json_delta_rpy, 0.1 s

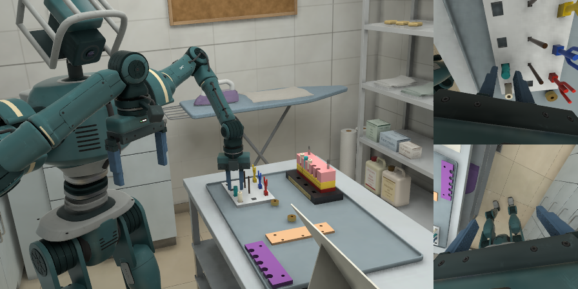R 396 -128 1229, 0 0 -100, 0 -100 0, 110. L 186 463 903, 0 1 -100, 84 54 0, 31. Base. Camera 1064 -689 1573, -60 73 -33, 78 62 -6

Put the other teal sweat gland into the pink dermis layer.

{"left": {"position": {"x": -0.2, "y": 0.2, "z": 0.5}, "grip": 0.08}}
